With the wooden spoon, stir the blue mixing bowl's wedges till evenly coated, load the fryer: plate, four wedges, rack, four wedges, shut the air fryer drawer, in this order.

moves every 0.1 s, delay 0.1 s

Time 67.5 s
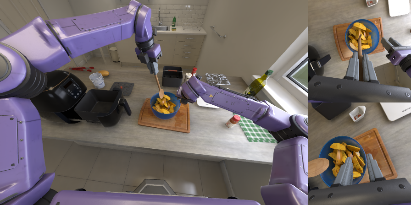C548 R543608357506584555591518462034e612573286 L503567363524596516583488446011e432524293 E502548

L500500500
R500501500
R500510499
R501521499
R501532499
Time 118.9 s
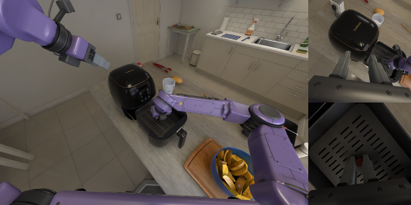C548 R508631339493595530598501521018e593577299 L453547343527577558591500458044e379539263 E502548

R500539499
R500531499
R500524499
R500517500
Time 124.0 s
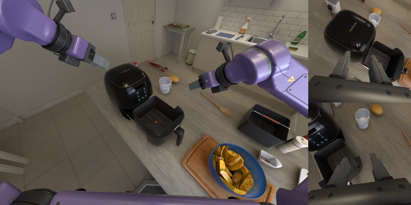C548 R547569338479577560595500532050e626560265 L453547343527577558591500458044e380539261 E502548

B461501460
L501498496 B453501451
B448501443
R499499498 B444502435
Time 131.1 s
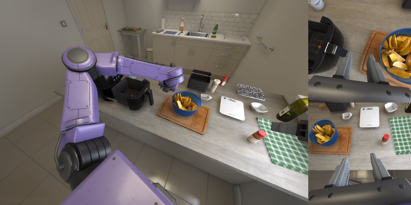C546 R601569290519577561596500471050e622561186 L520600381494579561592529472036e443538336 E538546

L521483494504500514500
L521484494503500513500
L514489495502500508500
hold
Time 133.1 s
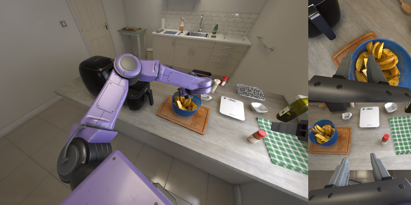C546 R601569290519577561596500470050e622561186 L543615379472578556593508535036e480546337 E538546

L517520500503482489500
L516519500503483489500
L514517500502486490500
L509511500502491493500
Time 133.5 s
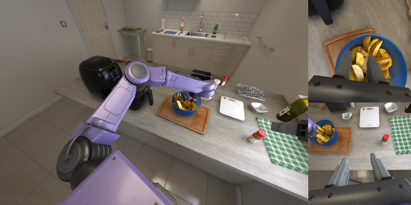C546 R601569290519577561596500471050e622561186 L549622379470580553584495555036e486553336 E538546

L504505500
hold
L500500500500500500500
hold
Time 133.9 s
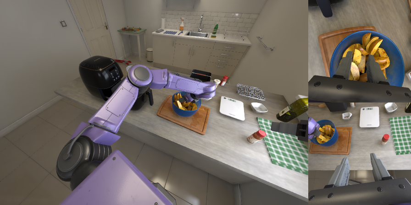C546 R601569290519577561596500471050e622561186 L550623379471580552581492558036e487554336 E538546

L500500500
L499502500
L499509501
L497518504
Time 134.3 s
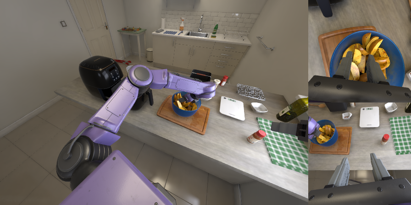C546 R601569290519577561596500471050e622561186 L550625379471580552581492558036e487555336 E538546

L496526506
L495529508
L495527509
L494522510
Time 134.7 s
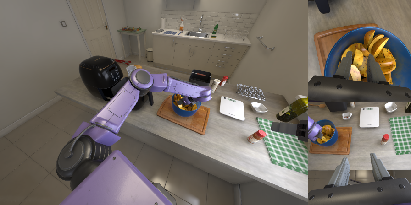C546 R601569290519577561596500471050e622561186 L549633381471580552581492558036e487560338 E538546

L494516510
L495513508
L497508505
hold
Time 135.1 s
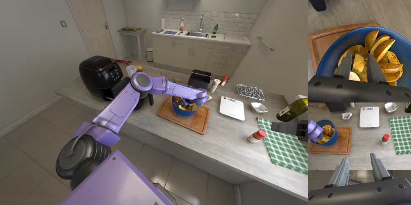C546 R601569290519577561596500471050e622561186 L547638385471580552581492558036e487564338 E538546

hold
L500500500
L500500500500500500497
hold
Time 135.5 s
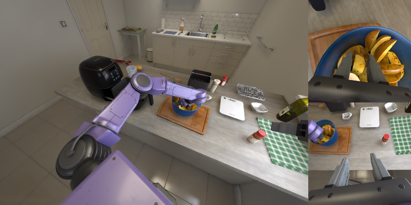C546 R601569290519577561596500471050e622561186 L547639385471580552581492558033e487564339 E538546

L500500500500500500497
hold
L500500500500500500497
hold
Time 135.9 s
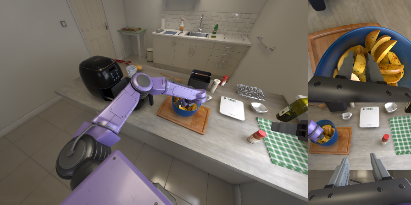C546 R601569290519577561596500471050e622561186 L547639385471580552581492558027e487564339 E538546

L500500500500500500497
hold
L500500500500500500497
hold
L500500500500500500497
hold
L500498500
L500495499
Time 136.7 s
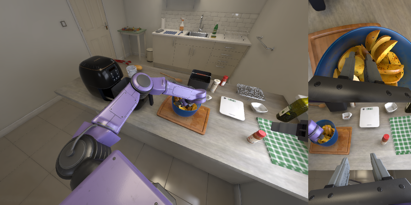C546 R601569290519577561596500471050e622561186 L547639385471580552581492558024e487564338 E538546

L502488497
L504480493
L505469492
L506457493
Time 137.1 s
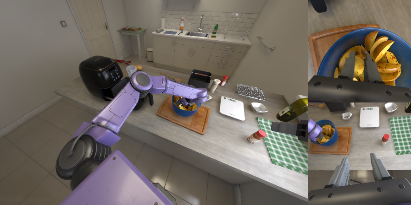C546 R601569290519577561596500471050e622561186 L548634383471580552581492558024e487560338 E538546

L506448495499501500500
L504443496499502501500
L498449498499506503500
L488460499499512505500
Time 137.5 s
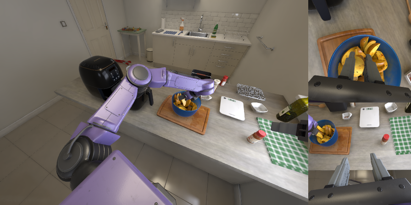C546 R601569290519577561596500471050e622561186 L550616382471580552583493556024e485550336 E538546

L480474500498517507500
L476484500498520508500
L474490500498520509500
L474493500498520509500
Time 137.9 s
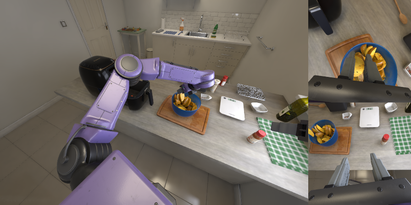C546 R601569290519577562596500471050e622561186 L543606381476579556593501538024e474543337 E538546

L475494500498520509500
L475494499498520508500
L475494499498520508500
L475493499497520508500
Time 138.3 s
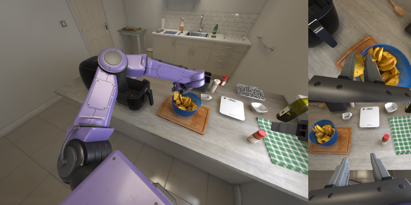C546 R601569290519577562596500471050e622561186 L534604381483578560598512513024e461540338 E538546

L475494500497520509500
L475494499498520509500
L476494499498520508500
L478494498498519508500
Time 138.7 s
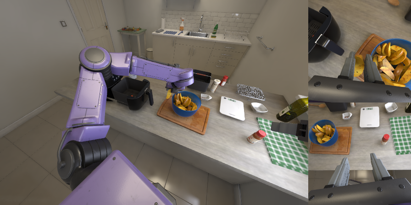C546 R601569290519577561596500471050e622561186 L524602381491578561596523485024e448539337 E538546

L483496499498514506500
L490498499
hold
hold
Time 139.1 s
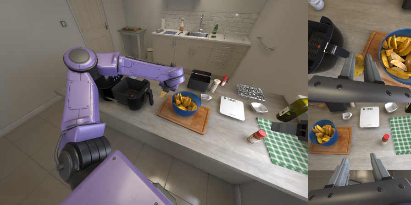C546 R601569290519577561596500471050e623561186 L520601381495579561592528472024e442539336 E538546

L501500500500500500500
hold
L493501502498499500500
L481503506493498499500
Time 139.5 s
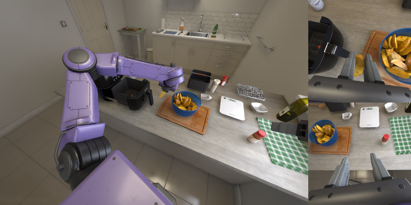C546 R601569290519577561596500471050e622561186 L519601381495579561592528472024e441539336 E538546

L468505510487496499500
L457507512482495498500
L451509513480495498500
L449509514479494498500
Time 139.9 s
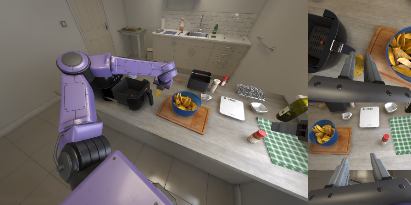C546 R601569290519577562596500471050e622561186 L508603385493588547594522472024e430545335 E538546

L450509514479494498500
L451508513479494498500
L451508513479494498500
L450507513479494498500
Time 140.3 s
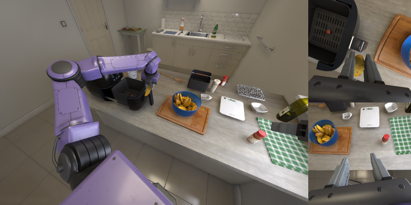C546 R601569290519577562596500471050e622561186 L490606390493597522596512475024e422550333 E538546

L450506514479494498500
L450506514479494498500
L453513513480495499500
L458523511482495499500
